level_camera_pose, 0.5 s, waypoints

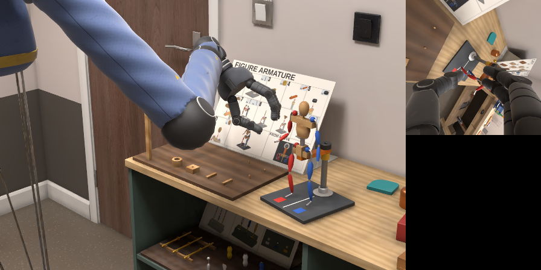R 170 619 1754, 62 71 -33, 72 -68 -10, 40, tips 0 -32 177, 15 30 178, -15 30 178. Base. Camera 825, 0 35 94, 100 1 0
R542655689562571467572432490040t500500500i500500500m500500500 B500500500

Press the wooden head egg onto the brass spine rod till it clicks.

done
